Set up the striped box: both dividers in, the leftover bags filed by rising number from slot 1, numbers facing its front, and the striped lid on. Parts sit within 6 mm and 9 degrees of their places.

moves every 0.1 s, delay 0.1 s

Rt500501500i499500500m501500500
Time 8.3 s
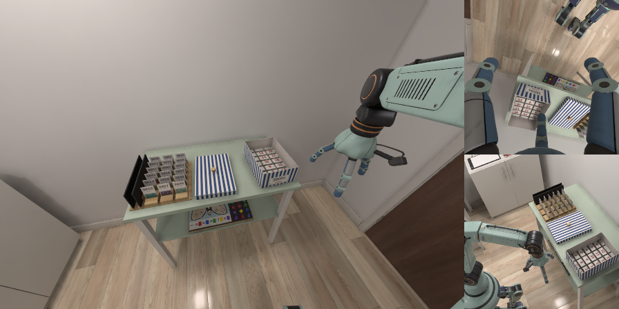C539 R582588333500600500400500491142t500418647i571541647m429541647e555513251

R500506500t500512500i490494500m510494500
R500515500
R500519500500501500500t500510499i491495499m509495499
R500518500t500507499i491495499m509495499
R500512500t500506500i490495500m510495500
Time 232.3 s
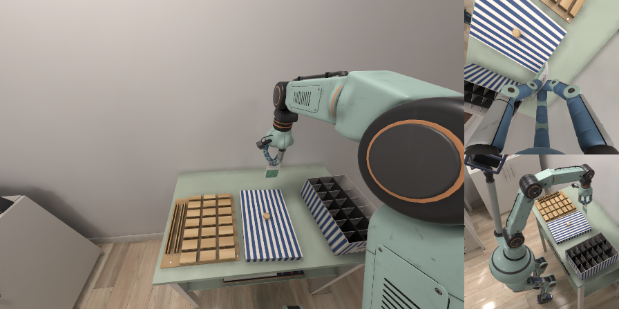C539 R548600360500600499489501599000t500492647i506505646m494504646e553523276

R562500505500499498500
R560500504
R561500504
R561501504
R562500505500499499500i492490494m508492494
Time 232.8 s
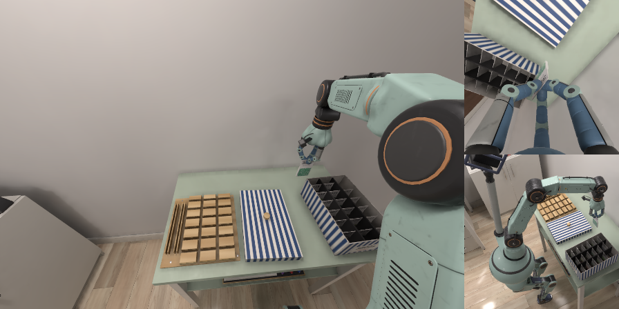C539 R578600362501600499488501599000t500492647i506505646m494504646e560525279

R561500505
R561501504
R560504504
R555507504
R543512503
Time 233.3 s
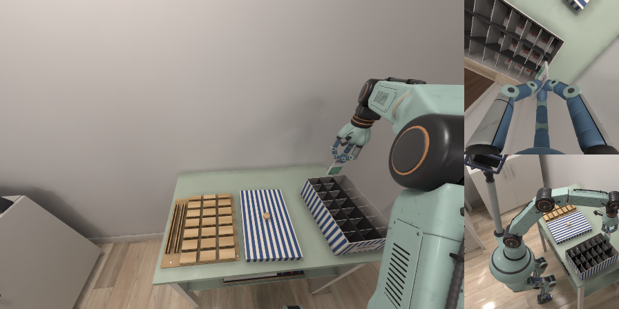C539 R614602365501600499487501599000t500492647i506504646m494504646e578536289

R529515502
R515513501
R505509501
R501506501
R500503500m507492495
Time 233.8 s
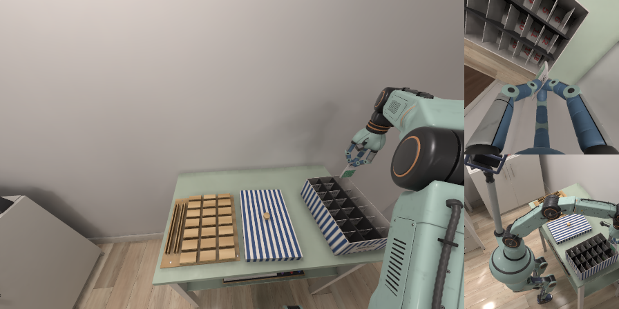C539 R626608366501600499487501599000t500492647i506504646m494504646e582540292

hold
hold
hold
R500506501499499500500
R500513500498498501500
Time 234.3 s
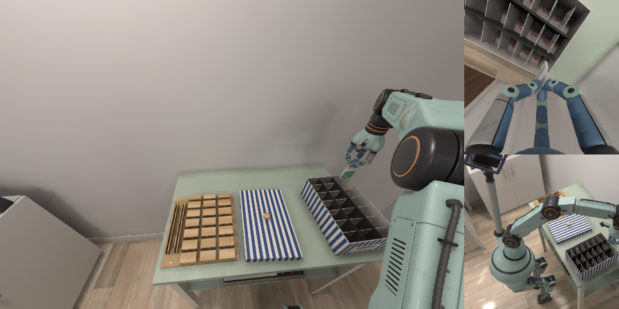C539 R626608366501600499487501599000t500492647i506504646m494504646e582540292

R500520500
R500527500
R500532500
R500533500
R500533500
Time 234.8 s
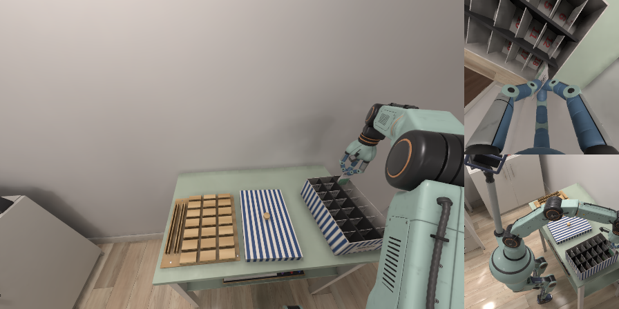C539 R626624366500600497485503599000t500492647i506504646m494504646e583544294

R500532500
R500525500
R500517500i493490494m506492495
R500510499
R500506500
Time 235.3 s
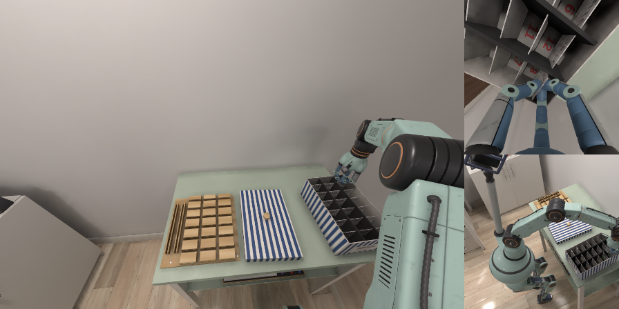C539 R626635366500600497485503599000t500492647i506504646m494504646e584546296

R500503500
R500502500
hold
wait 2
Rt500505498i497495498m503496498
R500498500t500499500i499500500m501500500
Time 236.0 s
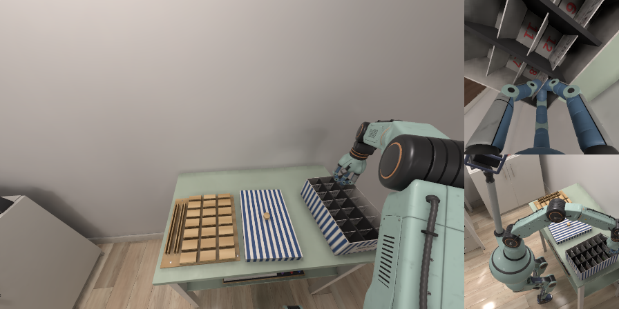C539 R626637366501600497485503599000t500492647i506504646m493504646e584547297

R500496500t500498500i502501500m498501500
R500493500t500496500i504502500m496502500
R500486500t500490499i509504499m491505499
R499478499t500479499i519510500m481511500
R490469496t500483499m484509500
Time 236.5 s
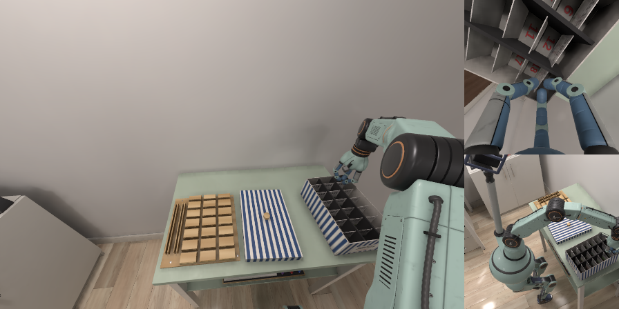C539 R625631366501600497485503599022t500479647i515509646m485509646e583545295

R478464492
R461473485500501500500
R447487479500502500500
R441496477500502500500
R441499477500502501500
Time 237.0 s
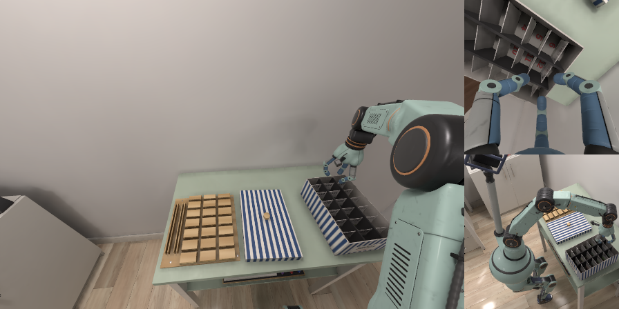C539 R603619357501600498488502599046t500469646i527515647m474515646e570529283

R441500477500503501500
R441500476500503501500
R440500476500503501500
R440499477500503501500
R440500477500502501500
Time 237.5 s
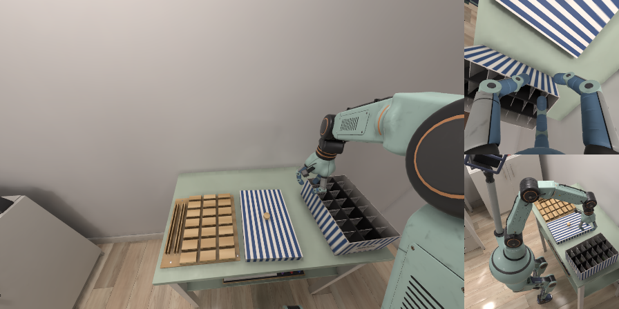C539 R574620346501600499493501600046t500469646i527515647m474515646e559520271

R440500477501502501500
R441503477500502501500
R443509478500502501500
R452525482
R464539486
